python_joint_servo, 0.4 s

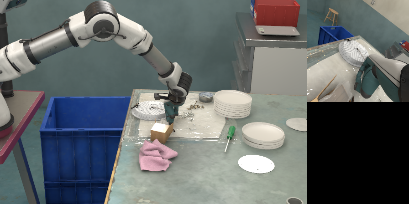R joints -7 59 15 81 36 44 -113, 865 198 4, 0 0 -100, -19 98 0, 0, tips 17 40 106, 19 51 107, 6 44 68, -10 41 61. Camera 893 -1575 869, -5 91 -40, 100 6 2
arm.servo_j([-0.127, 1.021, 0.268, 1.420, 0.626, 0.764, -1.969])
arm.gripper.move(0.000)
arm.move_thumb(0.017, 0.040, 0.106)
arm.move_index(0.019, 0.051, 0.107)
arm.move_middle(0.006, 0.044, 0.068)
arm.move_ring(-0.010, 0.041, 0.061)

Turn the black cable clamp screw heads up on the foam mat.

arm.servo_j([-0.136, 1.037, 0.260, 1.380, 0.617, 0.785, -1.952])
arm.move_thumb(0.020, 0.055, 0.097)
arm.move_index(0.022, 0.037, 0.098)
arm.move_middle(0.006, 0.044, 0.065)
arm.move_ring(-0.010, 0.042, 0.058)
